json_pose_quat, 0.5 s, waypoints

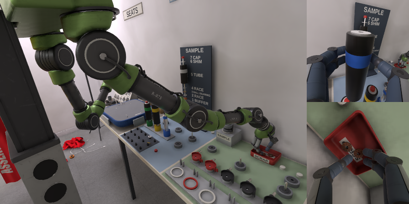R 728 -486 35, 10 -3 -99, -77 63 -10, 21, tips 0 -19 145, 12 18 146, -12 18 147. L 581 236 400, 87 -50 0, -50 -87 0, 42, tips 0 30 145, 12 -29 145, -12 -29 146. Base. Camera -128 -654 624, 62 71 -34, 72 -69 -12
{"right": {"position": [0.728, -0.486, 0.035], "rotation": [0.039, -0.431, 0.901, -0.036], "gripper": 0.021, "thumb": [0.000, -0.019, 0.145], "index": [0.012, 0.018, 0.146], "middle": [-0.012, 0.018, 0.147]}, "left": {"position": [0.581, 0.236, 0.400], "rotation": [0.181, 0.684, -0.182, 0.683], "gripper": 0.042, "thumb": [0.000, 0.030, 0.145], "index": [0.012, -0.029, 0.145], "middle": [-0.012, -0.029, 0.146]}, "base": [0.000, 0.000, 0.000]}

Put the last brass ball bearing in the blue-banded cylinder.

{"right": {"position": [0.698, -0.432, 0.091], "rotation": [0.039, -0.431, 0.901, -0.038], "index": [0.012, 0.018, 0.147]}, "left": {"position": [0.581, 0.236, 0.401], "rotation": [0.180, 0.683, -0.180, 0.685], "gripper": 0.027, "thumb": [0.000, -0.009, 0.127], "index": [0.012, 0.003, 0.133], "middle": [-0.012, 0.003, 0.134]}}
